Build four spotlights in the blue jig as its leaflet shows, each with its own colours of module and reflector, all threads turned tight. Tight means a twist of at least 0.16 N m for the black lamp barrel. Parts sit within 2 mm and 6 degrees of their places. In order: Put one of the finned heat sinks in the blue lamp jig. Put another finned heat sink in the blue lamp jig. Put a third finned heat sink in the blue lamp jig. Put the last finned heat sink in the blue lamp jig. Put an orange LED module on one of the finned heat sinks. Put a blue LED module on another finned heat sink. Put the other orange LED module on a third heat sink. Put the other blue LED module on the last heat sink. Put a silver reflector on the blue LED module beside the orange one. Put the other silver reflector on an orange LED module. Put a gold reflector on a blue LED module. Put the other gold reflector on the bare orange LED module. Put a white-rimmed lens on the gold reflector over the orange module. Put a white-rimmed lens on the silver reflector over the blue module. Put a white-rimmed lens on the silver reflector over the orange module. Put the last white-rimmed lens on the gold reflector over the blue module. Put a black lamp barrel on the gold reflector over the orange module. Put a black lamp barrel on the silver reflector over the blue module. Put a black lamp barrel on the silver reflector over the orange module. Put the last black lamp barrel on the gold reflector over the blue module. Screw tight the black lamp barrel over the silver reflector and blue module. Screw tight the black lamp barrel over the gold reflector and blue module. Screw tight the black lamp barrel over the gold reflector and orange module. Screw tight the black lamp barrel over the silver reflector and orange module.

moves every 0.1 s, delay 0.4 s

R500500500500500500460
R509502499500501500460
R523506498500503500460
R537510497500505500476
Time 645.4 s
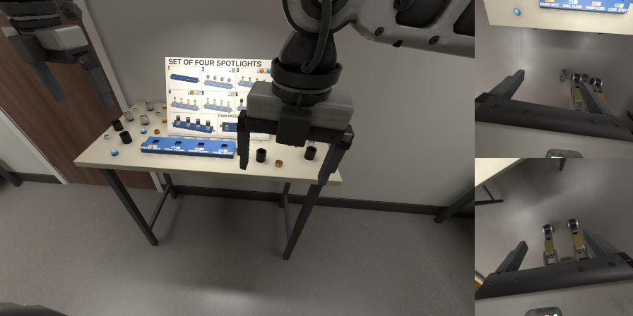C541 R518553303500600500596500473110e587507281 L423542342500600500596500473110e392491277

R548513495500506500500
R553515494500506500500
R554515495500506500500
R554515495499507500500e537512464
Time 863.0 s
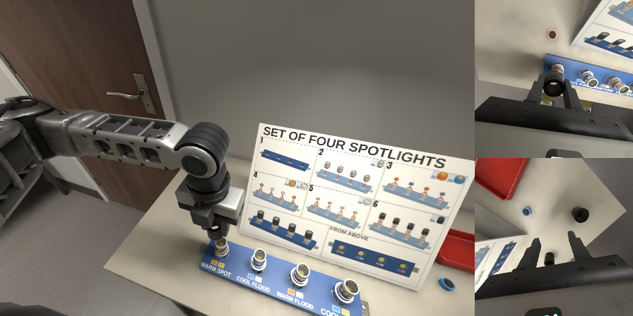C541 R616599262500600500552500415054e625529191 L490595300500600500595500468035e420541315

hold
hold
L500503501
L500507501
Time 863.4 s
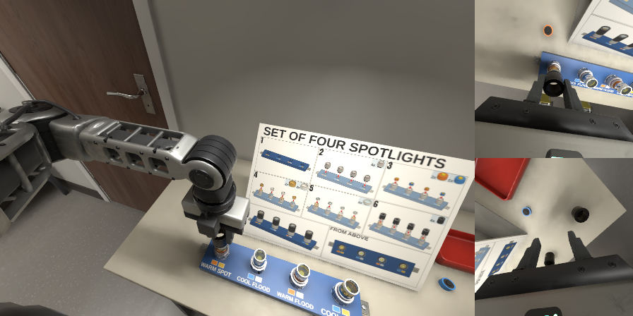C541 R616599262500600500552500415054e625529191 L492599298500600499595500468035e422543315

L500512501
L500515501
L500516500
L500516500
L501513500
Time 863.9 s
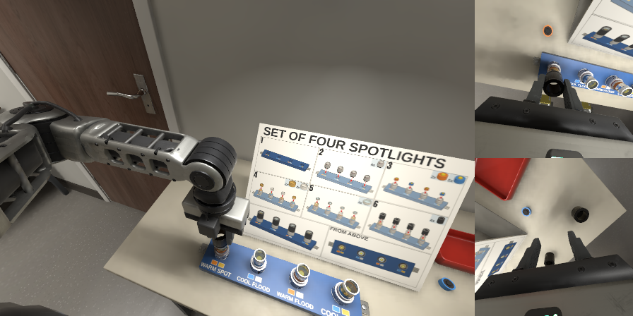C541 R616599261500600500552500415054e625529191 L492600299500600499595500468035e421543315

L500509500
hold
hold
L500502500500500500515
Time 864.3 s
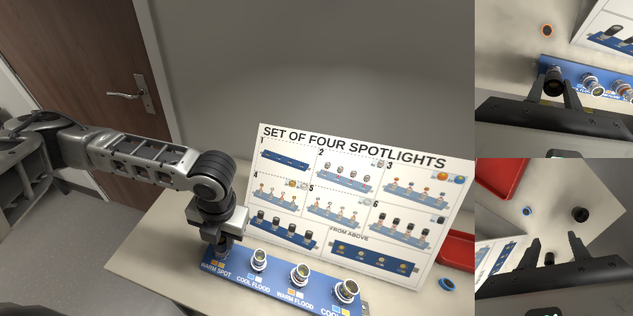C541 R616599261500600500552500415054e625529191 L492607299500600499595500468035e421547314

hold
hold
hold
L500498500
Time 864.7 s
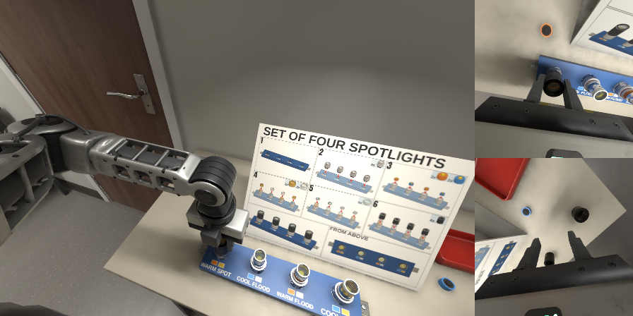C541 R616599262500600500552500415054e625529191 L492609299500600500595500468035e421548314

L500490500
L500481501502499500500
L501478505505496499500
L501478512509492497503
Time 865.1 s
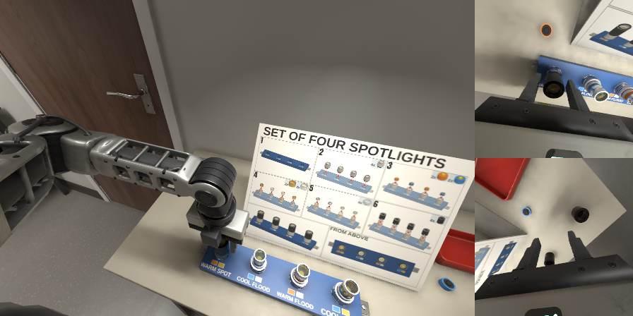C541 R616599261500600500552500415054e625529191 L492609299500600500595500468050e421548314

L499480523512490497500
L497483534514489497500
L493490542515488497500e489489497
L488495547516488498500
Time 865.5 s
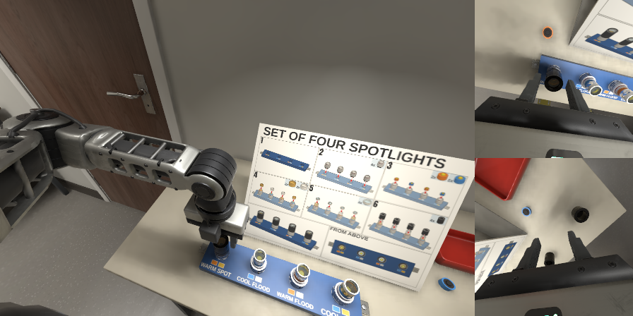C541 R616599262500600500552500415054e625529191 L492603300501600503595500470050e421545315

L483500550516488499500
L480504552516488499500
L478508553516489500500
L476510553516489501500
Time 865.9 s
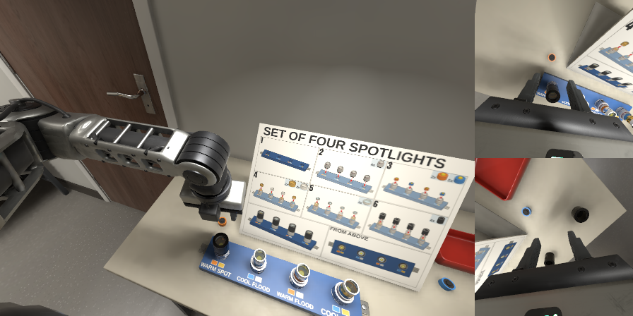C541 R616599262500600500552500415054e625529191 L491596313503597523599500486053e418541314

L476512551516488501500e495504496
L476513549516488502500
L478515545516489503500
L480518538515489503500
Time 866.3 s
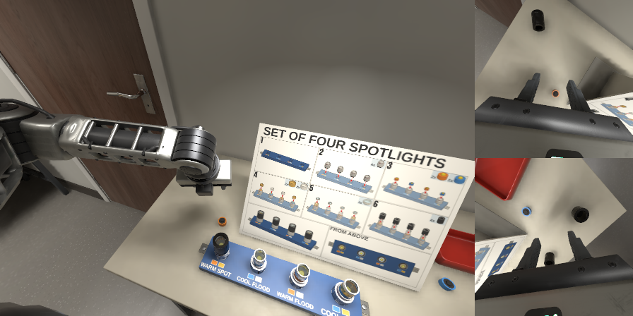C541 R616599262500600500552500415054e625529191 L483597335498589545600500503053e412541311

L486518527513490503500
L492517516511492503500
L497516507507495502500
L498514502503498501500
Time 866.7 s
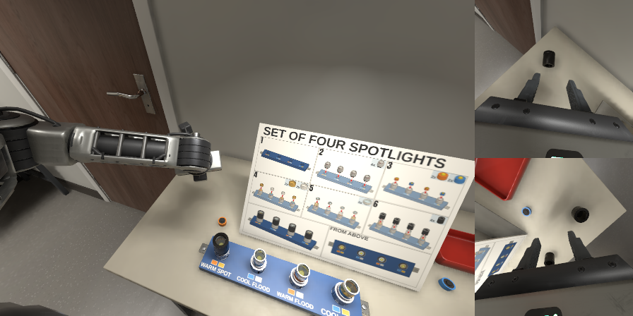C541 R616599262500600500552500415054e625529191 L472603356487577563598500520053e411543310

L500509500
hold
L500501499500500500500
hold
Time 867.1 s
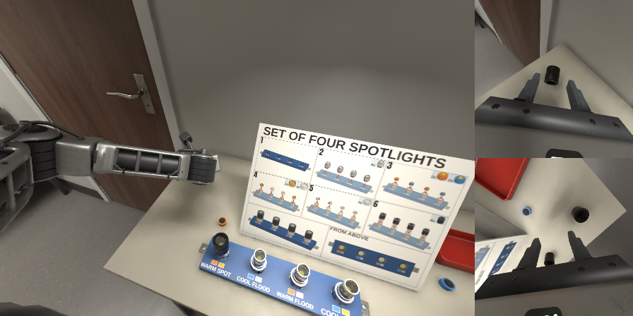C541 R616599261500600500552500415054e625529191 L468610364476565572595500532053e415549311

hold
hold
L498509507500501500500e502499501
L495518514500502500500
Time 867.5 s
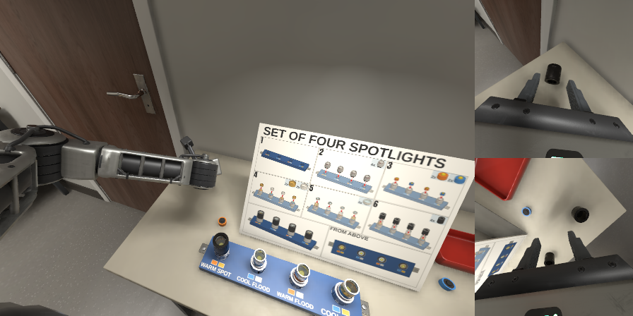C541 R616599261500600500552500415054e625529191 L468612364475565572595500532053e416551311

L494520517500502500500
L495516514500502500500
L497510510
L498506505
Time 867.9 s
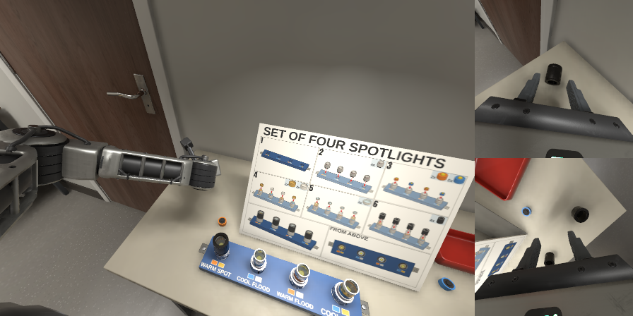C541 R616599262500600500552500415054e625529191 L467615366476564573595500532053e416551311

hold
L500500501
L500500501500500500476
hold
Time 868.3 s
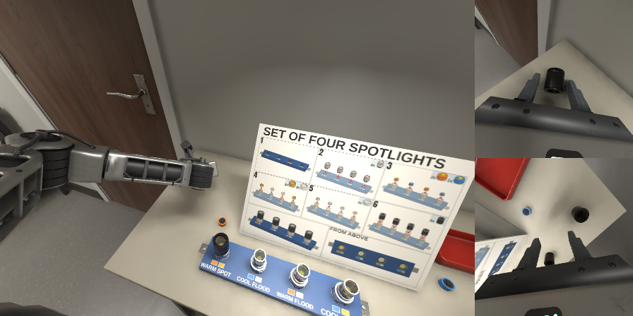C541 R616600261500600500552500415054e625529191 L465621372477564573595500530053e417553310

L500500500
hold
hold
L500500500500500500490
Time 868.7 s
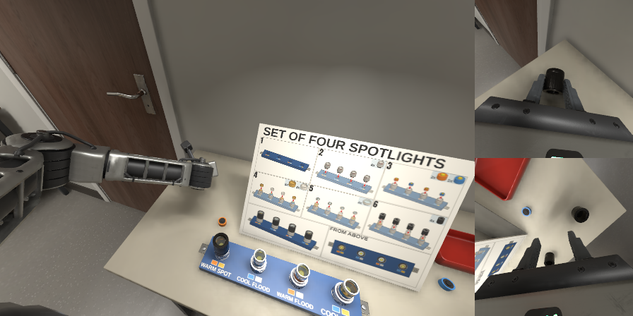C541 R616600261500600500552500415054e625529191 L465621372477564573596500530035e417553310

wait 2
L500490500
L500480499499500500500
L501480498495500498500
L501486496491500497500
L501489493487500496500
L501489488484500495500e492485500
L501491484482500494500e491485499
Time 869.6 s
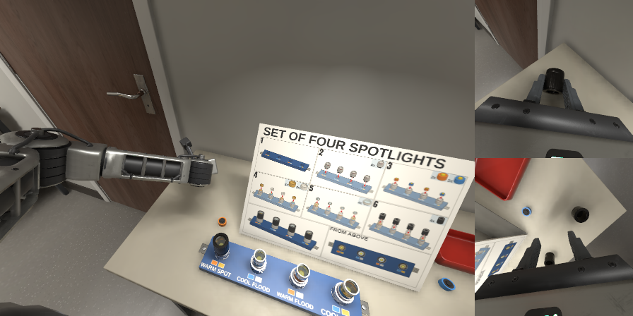C541 R616600261500600500552500415054e625529191 L465617372477565573596500529035e416551310

L502494482481500494500e493488499
L502496481481500494500
L502496479482500495500
L501497478482500495500
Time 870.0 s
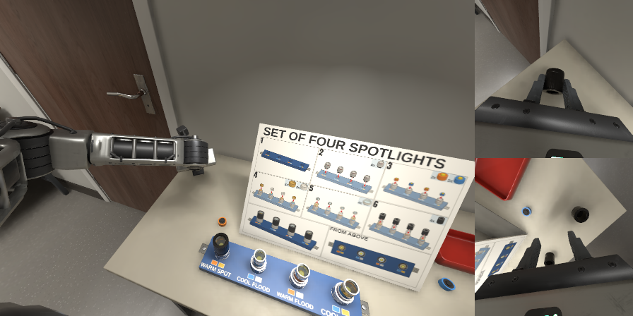C541 R616600261500600500552500415054e625529191 L466612369482578560596500530035e412546310

L501498477481500494500
L501499477481500494500
L502499476482500495500
L502499476482500495500
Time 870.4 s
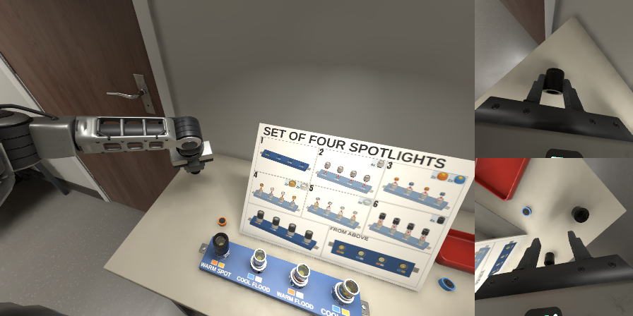C541 R616599262500600500552500415054e625529191 L466609360489592537596500529035e409542309

L502500476482500494500
L501500477481500494500
L501500477481500495500
L502501477482500495500
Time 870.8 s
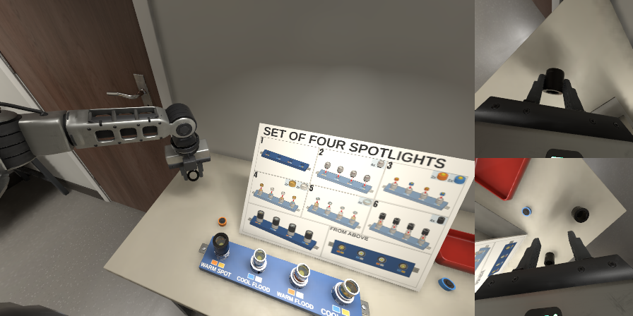C541 R616599261500600500552500415054e625529191 L467609350497599510596500529035e408541308

L502502478482500495500
L502503480482500494500
L502505481482500494500
L501507484482500495500e508508503
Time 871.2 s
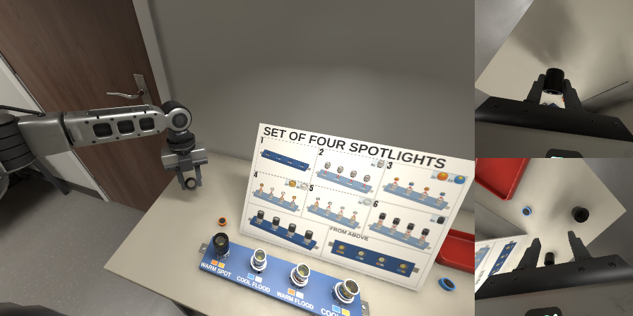C541 R616599261500600500552500415054e625529191 L468608341505598483596500529035e407542308

L501508487483500495500e509509503
L501509491486500496500e510509503
L501510494489500497500
L500512498
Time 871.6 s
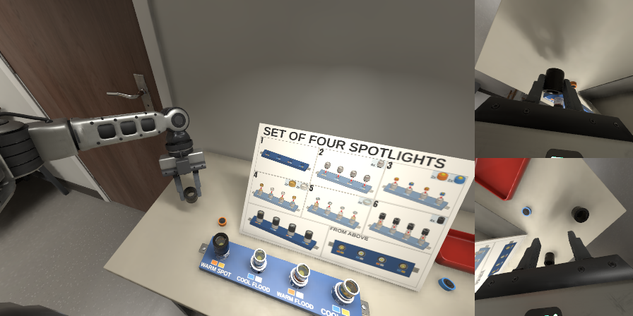C541 R616599261500600500552500415054e625529191 L468610332513590458596500529035e408546308

L500514500
L500510500500500500500
L500504500
hold
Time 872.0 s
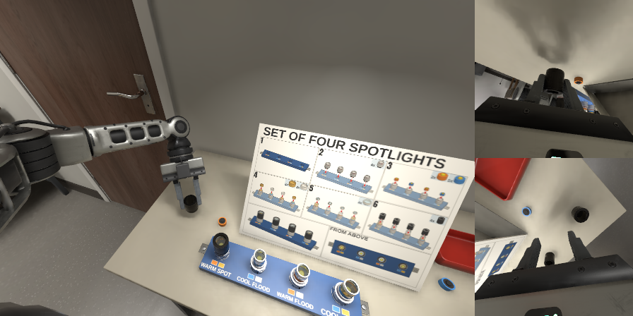C541 R616599261500600500552500415054e625529191 L469614327518578440596500529035e413550309

L500501500
L500505500
L500508500
L500506499
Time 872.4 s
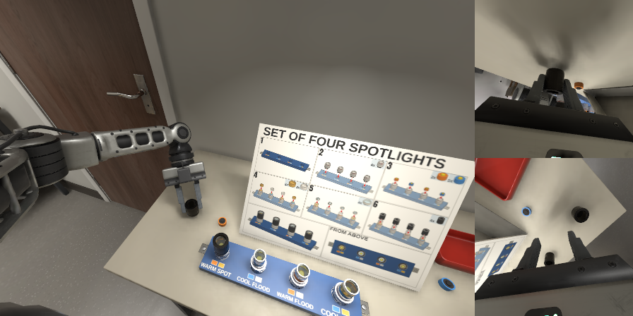C541 R616600261500600500552500415054e625529191 L469618327519577438596500529035e414552309

hold
hold
L500500501
hold
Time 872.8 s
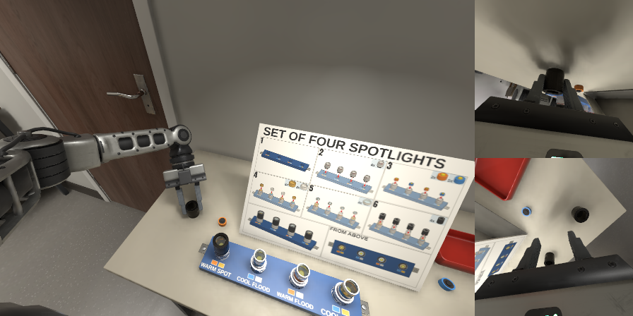C541 R616600261500600500552500415054e625529191 L469620327518576438596500529035e415553309

L500500500500500500515
hold
hold
hold
L499498501
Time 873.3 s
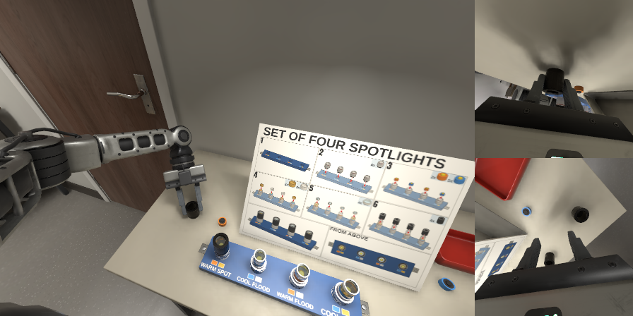C541 R616600261500600500552500415054e625529191 L469620327518577438596500529035e415553309

L498490507
L497481513
L496479514501501500500
L496482511502502500500
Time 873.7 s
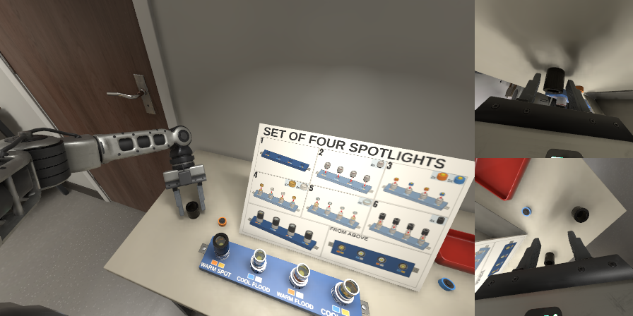C541 R616600261500600500552500415054e625529191 L469620327518577438596500529050e415553309

L496487507506505502500
L497490503510509503500
L499492499512512503500
L500493496513512502500
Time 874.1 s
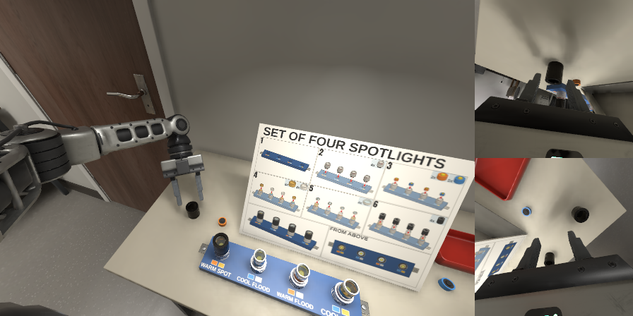C541 R616600261500600500552500415054e625529191 L467613332518577439596500528050e415550310

L500494493514512501500
L500495492514513501500
L501496492514513500500e490491496
L502497492513512500504e489491495
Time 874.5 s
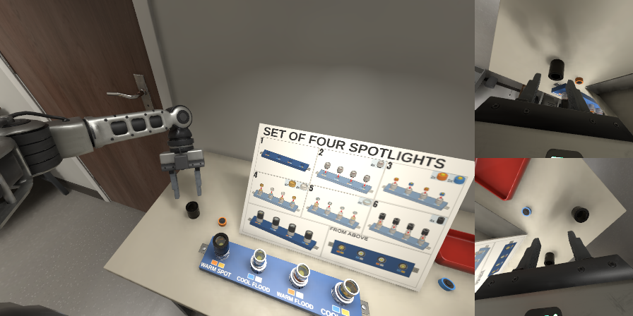C541 R616600261500600500552500415054e625529191 L466609333507586449599500515050e413547311

L502498492513512499500
L502499492513513498500
L503500494514513498500
L503503496513512498500
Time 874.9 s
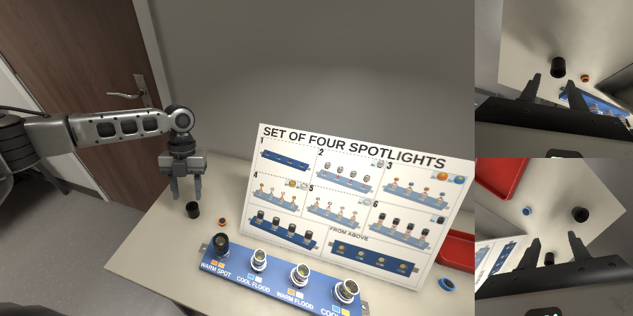C541 R616600261500600500552500415054e625529191 L467607330499595468600500496050e408543309

L502506499511510497500
L501507502509508497500
L501509504506505498500
L501510504
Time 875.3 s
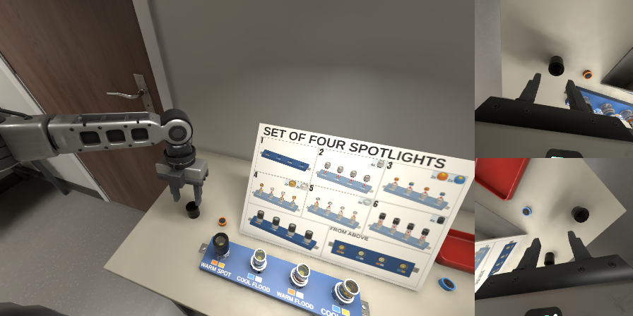C541 R616599262500600500552500415054e625529191 L468606327497599488597500478050e404541306

L500507503501501500500
L500503502
L500501501500500500500
L500500500
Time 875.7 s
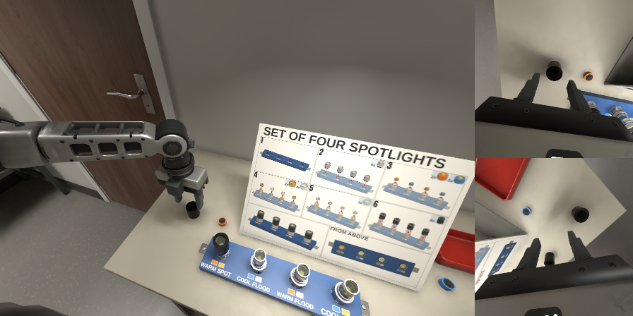C541 R616599262500600500552500415054e625529191 L468610327500600500595500468054e401542304

hold
hold
hold
L500510501
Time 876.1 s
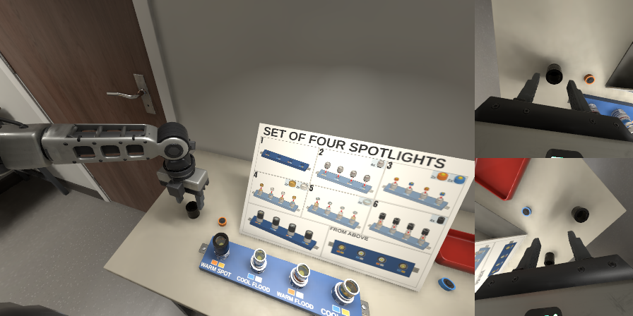C541 R616599261500600500552500415054e625529191 L468611328500600500595500468054e402542304

L500519501
L501521501
L501517501
L500512500
L500507500
